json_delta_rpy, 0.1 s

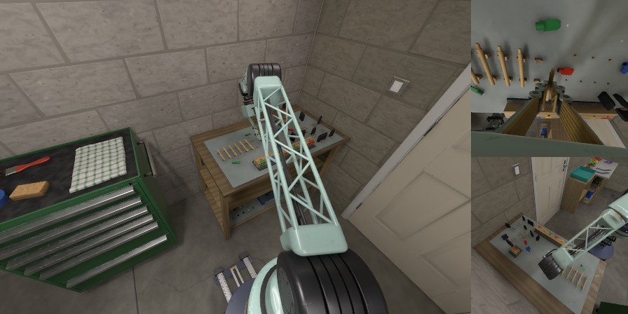R 857 -462 83, -43 -12 -89, 3 -99 12, 9. Base. Camera 52 171 860, 63 -34 -70, -48 -88 0

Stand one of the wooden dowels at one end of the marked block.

{"arm": {"position": {"x": -8.7, "y": -13.0, "z": 8.4}, "rotation": {"roll": -1.7, "pitch": -2.3, "yaw": 0.4}, "grip": 0.00}}
